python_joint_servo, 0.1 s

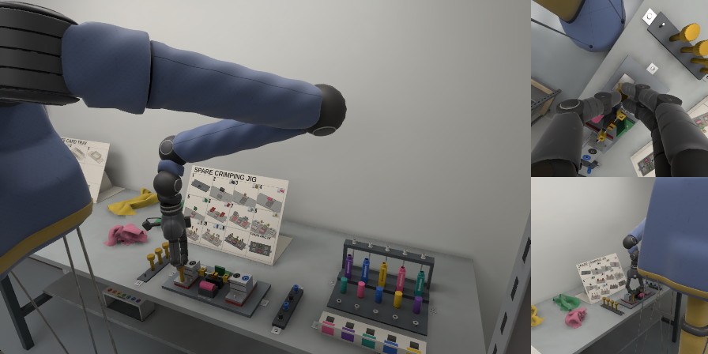R joints 74 38 -115 133 -72 -33 149, 403 -157 904, 0 0 -100, 83 55 0, 0, tips 0 -8 171, 15 11 177, -15 16 177. Torso joints 917. Base. Camera -276 -783 1543, 83 40 -38, 42 -91 -3
arm.servo_j([1.291, 0.664, -2.009, 2.327, -1.259, -0.575, 2.605])
arm.gripper.move(0.000)
arm.move_thumb(0.000, -0.008, 0.171)
arm.move_index(0.015, 0.011, 0.177)
arm.move_middle(-0.015, 0.016, 0.177)
torso.move(0.917)
base.move(0.000, 0.000, 0.000)

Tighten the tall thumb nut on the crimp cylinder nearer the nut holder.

arm.servo_j([1.288, 0.670, -2.007, 2.324, -1.260, -0.578, 2.940])
arm.move_thumb(0.000, 0.007, 0.164)
arm.move_index(0.015, -0.003, 0.169)
arm.move_middle(-0.015, -0.002, 0.169)
torso.move(0.915)
base.move(0.000, 0.000, 0.001)
